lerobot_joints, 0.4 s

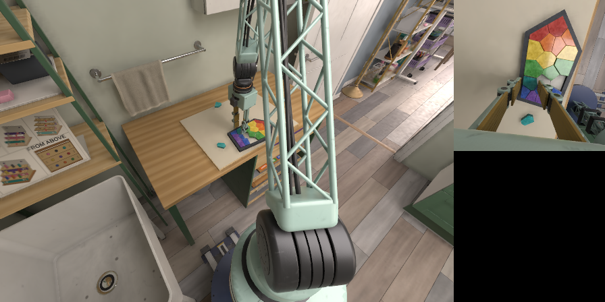R joints 31 43 118 -1 19 58, 604 -351 65, 0 0 -100, -100 -2 0, 49. Torso joints 160. Base. Camera 41 164 784, 50 -38 -78, -60 -80 0
{"j1.pos": 31.3, "j2.pos": 42.9, "j3.pos": 118.0, "j4.pos": -0.5, "j5.pos": 18.9, "j6.pos": 58.1, "grip.pos": 28, "t1.pos": 160.3, "forward.pos": 0.0, "left.pos": 0.0, "turn_left.pos": 0.0}

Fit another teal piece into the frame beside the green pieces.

{"j1.pos": 26.4, "j2.pos": 39.9, "j3.pos": 123.0, "j4.pos": -0.2, "j5.pos": 16.8, "j6.pos": 53.4, "grip.pos": 32, "t1.pos": 160.4, "forward.pos": -0.1, "left.pos": 0.0, "turn_left.pos": 0.0}
